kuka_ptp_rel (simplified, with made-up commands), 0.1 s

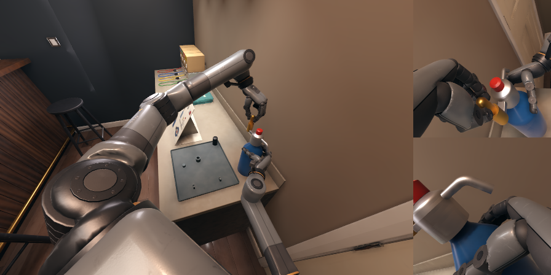R joints 15 2 -46 76 -71 -37 170, 610 112 177, 66 73 -20, 74 -67 1, 80, tips 28 -7 124, 27 85 125, 6 94 125, -17 93 121. L joints 66 50 -40 72 109 -88 -54, 637 172 329, -5 -7 -100, -3 100 -6, 7, tips 17 -35 124, 25 -62 125, 6 -55 124, -14 -43 56. Torso joints 793. Base. Head 36 44. Camera 112 46 691, 58 42 -70, 58 -81 0

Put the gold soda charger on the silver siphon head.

R: GRIP(65.7)
L: PTP_REL {A1 0.14, A2 -0.33, A3 -0.19, A4 -0.57, A5 -0.05, A6 -0.34, A7 0.01}
L: GRIP(0.0)
L: SET_thumb({thumb_x -1.3, thumb_y 4.2, thumb_z 2.1})
L: SET_index({index_x 0.0, index_y -2.2, index_z 1.2})
L: SET_middle({middle_x 0.0, middle_y -1.5, middle_z 0.9})
